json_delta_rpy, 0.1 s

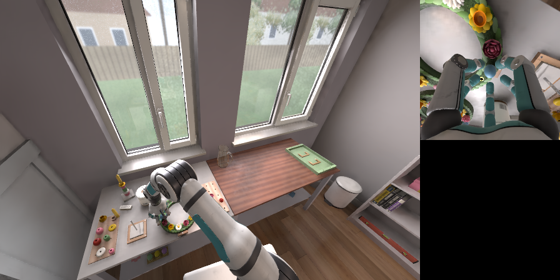R 547 344 62, 0 0 -100, 47 88 0, 43, tips 0 -30 146, 28 -9 146, 17 24 146, -17 23 146, -28 -9 146. Camera 28 166 964, 79 -22 -58, -26 -96 0

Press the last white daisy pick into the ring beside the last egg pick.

{"arm": {"position": {"x": -0.7, "y": -6.8, "z": 13.7}, "rotation": {"roll": 0.0, "pitch": 0.0, "yaw": 0.5}}}
